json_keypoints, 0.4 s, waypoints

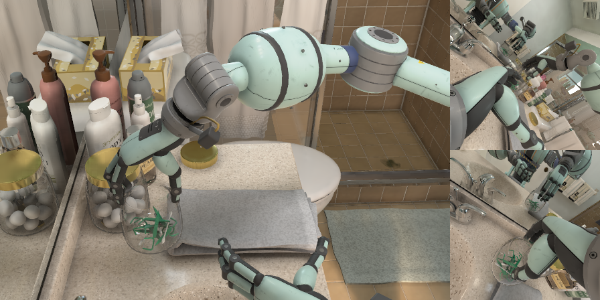R 727 -243 163, -1 -1 -100, 100 -4 -1, 70, tips 16 6 125, 21 90 126, 3 92 125, -13 85 122. L 538 -147 153, -2 -100 1, -100 2 0, 96, tips 15 24 116, 21 -122 114, 4 -118 118, -12 -118 114. Camera 635 342 688, -4 -80 -60, -100 5 1
{"right": {"points": [728.9, -242.1, 283.2, 682.5, -241.0, 163.8, 772.0, -244.7, 162.6], "thumb": [16.2, 6.4, 124.6], "index": [20.8, 90.4, 125.8], "middle": [3.3, 91.5, 125.4], "ring": [-12.6, 85.2, 121.9]}, "left": {"points": [540.2, -26.6, 151.7, 479.8, -145.4, 152.8, 595.7, -147.8, 152.6], "thumb": [15.5, 23.9, 116.2], "index": [20.9, -122.2, 113.6], "middle": [4.1, -118.1, 118.4], "ring": [-12.3, -118.3, 114.3]}}

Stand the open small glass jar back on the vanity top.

{"right": {"points": [784.2, -239.8, 264.8, 746.5, -239.1, 144.9, 821.2, -242.2, 144.7], "thumb": [15.1, 43.4, 117.6], "index": [20.2, 68.5, 124.8], "middle": [3.9, 78.0, 124.2], "ring": [-12.2, 81.4, 121.7]}, "left": {"points": [539.7, -26.8, 151.8, 479.2, -145.6, 152.9, 595.2, -148.0, 152.7], "thumb": [15.5, 24.2, 116.1], "index": [20.9, -117.3, 116.9], "middle": [4.1, -118.0, 117.7], "ring": [-12.2, -118.3, 114.2]}}
